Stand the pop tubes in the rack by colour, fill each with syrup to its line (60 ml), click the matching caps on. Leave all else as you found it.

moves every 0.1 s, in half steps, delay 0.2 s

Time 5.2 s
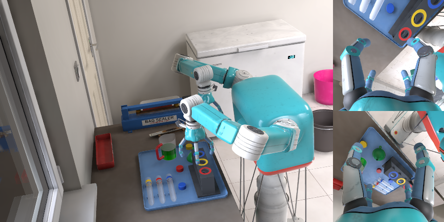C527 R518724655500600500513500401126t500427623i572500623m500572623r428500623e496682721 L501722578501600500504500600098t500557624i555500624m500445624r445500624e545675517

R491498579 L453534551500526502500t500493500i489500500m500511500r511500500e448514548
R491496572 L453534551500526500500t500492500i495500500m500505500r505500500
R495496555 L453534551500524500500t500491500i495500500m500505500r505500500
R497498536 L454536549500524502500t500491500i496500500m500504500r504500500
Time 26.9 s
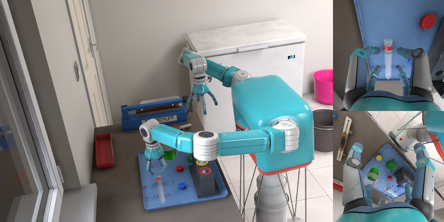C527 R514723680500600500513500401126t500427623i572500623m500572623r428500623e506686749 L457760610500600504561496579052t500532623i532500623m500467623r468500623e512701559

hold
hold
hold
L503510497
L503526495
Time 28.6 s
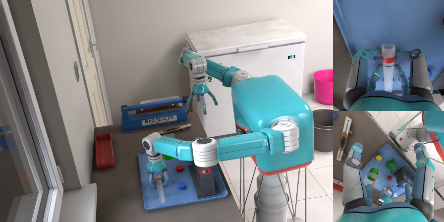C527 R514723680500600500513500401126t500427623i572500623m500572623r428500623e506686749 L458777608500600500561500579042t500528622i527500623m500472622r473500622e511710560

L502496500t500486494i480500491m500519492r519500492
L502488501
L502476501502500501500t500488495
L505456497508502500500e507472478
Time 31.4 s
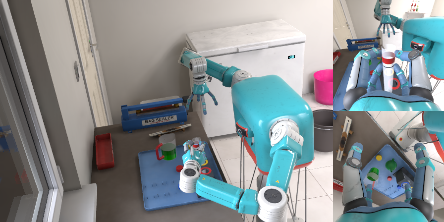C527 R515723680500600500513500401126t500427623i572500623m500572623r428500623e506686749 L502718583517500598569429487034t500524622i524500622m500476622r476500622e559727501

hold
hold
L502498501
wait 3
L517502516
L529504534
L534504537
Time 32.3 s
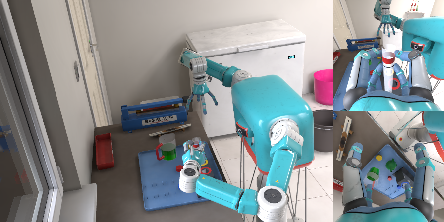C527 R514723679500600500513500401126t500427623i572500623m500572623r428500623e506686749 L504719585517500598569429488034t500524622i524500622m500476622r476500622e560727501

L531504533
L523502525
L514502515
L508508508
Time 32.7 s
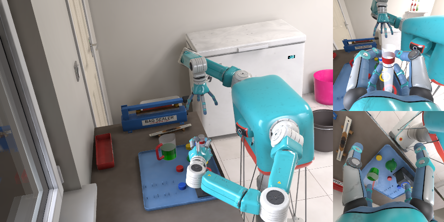C527 R515723680500600500513500401126t500427623i572500623m500572623r428500623e506686749 L510720592517500598569429487034t500524622i524500622m500476622r476500622e561729501

L505518503
L502530500i483501492m500516493r516501493e502510501
L500542500e502514501
L500554500
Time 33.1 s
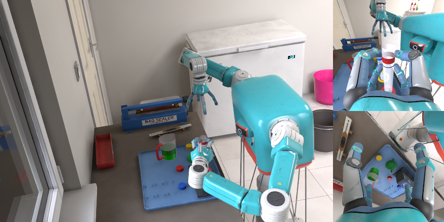C527 R515723680500600500513500401126t500427623i572500623m500572623r428500623e506686749 L511723593518500598569429487034t500524622i524500622m500476622r476500622e562730501

L502564500
L502564500
L502556500
L502538500
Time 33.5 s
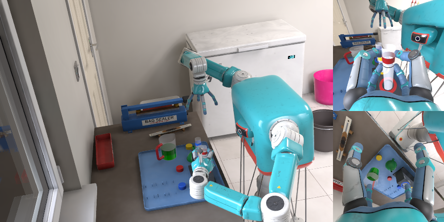C527 R515723680500600500513500401126t500427623i572500623m500572623r428500623e506686749 L511736593517500598569429487034t500524622i524500622m500476622r476500622e563735502

L502522501t500491497i487501495m500512496r512501496
L502510501t500497499i495500499m500504499r504500499
L502502500t500501500i501500500m500499500r499500500
Lt500502500i502500500m500498500r498500500
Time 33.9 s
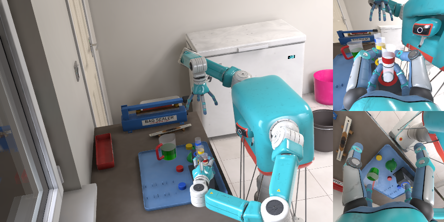C527 R515723680500600500513500401126t500427623i572500623m500572623r428500623e506686749 L511744593517500598570429487035t500524622i524500622m500476622r476500622e564740503

Lt500503500i502500500m500497500r497500500
Lt500504500i503500500m500496500r496500500
Lt500506500i506500500m500495500r494500500
Li505500500m500495500
Lr497500501
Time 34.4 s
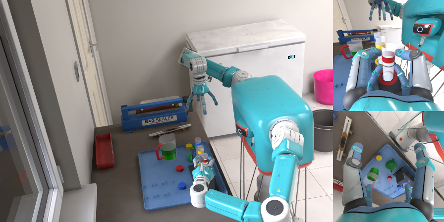C527 R515723680500600500513500401126t500427623i572500623m500572623r428500623e506686749 L511744593517500598569429488043t500528622i528500623m500472622r472500622e564740503

R500498500500502500500t500504500i496500500m500496500r504500500 L500496498m500498501
R493498498500514500500t500512500i488500500m500488500r512500500 L498490484t500500501r499500501
R482498494500530500500t500510503i487500504m500487504r513500504 L496482466i501500500
R468496487500552500500t500500499i499500499m500499499r501500499 L494470450e509470487
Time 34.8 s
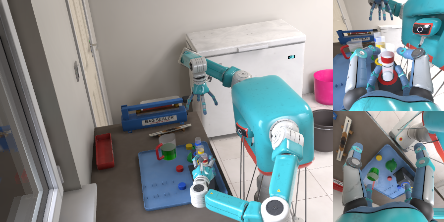C527 R514723679501600500511500401126t500430623i570500624m500570624r430500624e506686749 L510744592518500598569429487052t500532623i532500623m500467623r468500623e564740503

R456496482500574500500t500499499i498500499m500498499r502500499 L493458446
R450498480500586502500i501500498m500501498r499500498 L493454454
R447498478500590502500t500503500i498500499m500498499r502500499 L495458464
R445496477498592500500t500507501i491500501m500491501r509500501 L499472480
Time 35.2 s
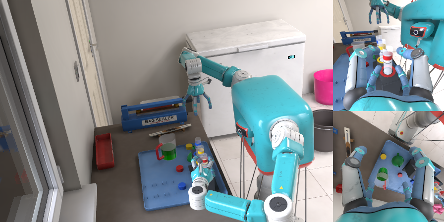C527 R508723677501600500475501403115t500435624i563500624m500563624r437500624e505685747 L509738583517500598569429488052t500532623i533500623m500467623r467500623e566735500

R445496479498592500500t500520501i471500500m500471500r529500500
R445498479500592500500t500504500i495500500m500495500r505500500
R445498479500592500500t500496499i508500499m500508499r492500499e494486475
R447498478500592500500e496482474
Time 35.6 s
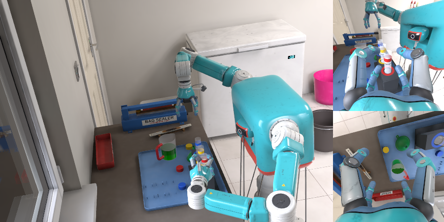C527 R493723672501600500414501450085t500448625i547500625m500547625r453500625e503682741 L508733578517500598569429488052t500532623i533500623m500467623r467500623e567732499

R450500480500592502500t500495499
R454510483500592502500i504500499m500504499r496500499
R464522486498592500500
R473530490498592500500
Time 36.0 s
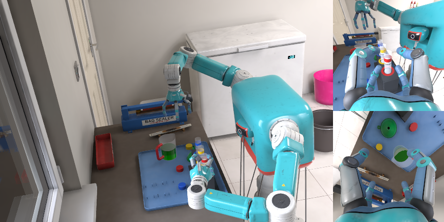C527 R483724668501600500400501509105t500440623i559500624m500559624r441500624e502680737 L508733578517500598569429488052t500532623i533500623m500467623r467500623e567732499

R479538491500594500500
R481542490500594500500
R482542492500592500500e495504489
R482540494500588500500
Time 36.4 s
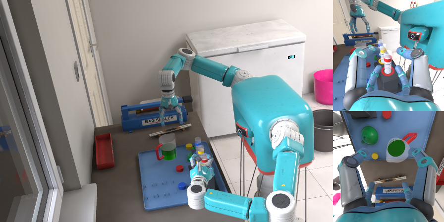C527 R475732665500600500437500578107t500440623i560500623m500560623r440500623e499682732 L508733578517500598569429488052t500532623i533500623m500467623r467500623e567732499

R484536494500582500500
R488528495500562500500
R493518498500540500500
R498506499500520500500
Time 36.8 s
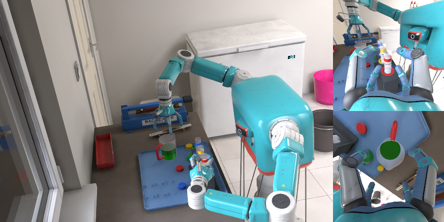C527 R471741663501600500495500600107t500440623i560500623m500560623r440500623e498683730 L508733578517500598569429488052t500532623i533500623m500467623r467500623e567732499

hold
hold
hold
hold
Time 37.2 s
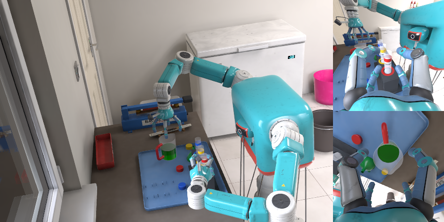C527 R470743663501600500508500600107t500440623i560500623m500560623r440500623e498683729 L508733578517500598569429488052t500532623i533500623m500467623r467500623e567732499

R497506497500502502500
R494518491t500506500i496500500m500496500r504500500
R491534490500504500500i495500500m500495500r505500500
R494544491i495500500m500495500r505500500
R497546497i496500501m500496501r504500501
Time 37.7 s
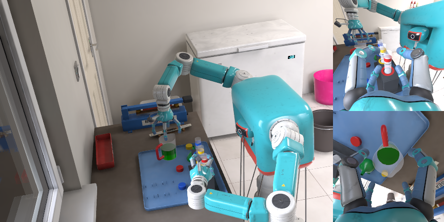C527 R469746662500600500510500600103t500442623i559500623m500559623r441500623e497684728 L508733578517500598569429488052t500532623i533500623m500467623r467500623e567732499

R500540498t500508501i487500501m500487501r513500501
R502530500t500498500i497500500m500497500r503500500e498508500
R502516500t500505500i489500499m500489499r511500499
R502504500t500498499i499500499m500499499r501500499
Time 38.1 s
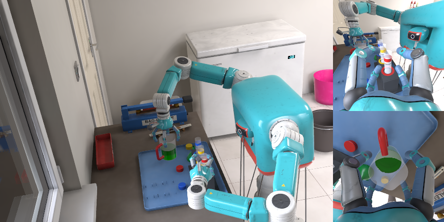C527 R468756661500600500511500599088t500449624i550500624m500550624r450500624e495690727 L508733578517500598569429488052t500532623i533500623m500467623r467500623e567732499

R502502501t500508500i496500500m500496500r504500500
Rt500510500i495500500m500501500r499500500
Rt500511500
Rt500503500i500500499m500501500
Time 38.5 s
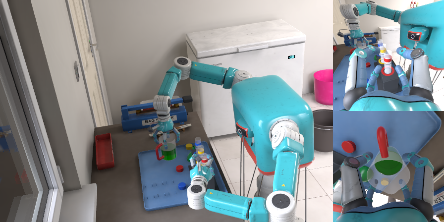C527 R468758661500600500511500599079t500454623i545500623m500546623r453500623e495690727 L508733578517500598569429488052t500532623i533500623m500467623r467500623e567732499

Rt500504499i493500499m500492499r508500499
Rt500511498i481500497m500480497r520500497
Rt500519496i471500493m500471494r529500494
R502494500t500519495i471500492m500472493r529500493 Lt500504500i504500500m500497500r497500500
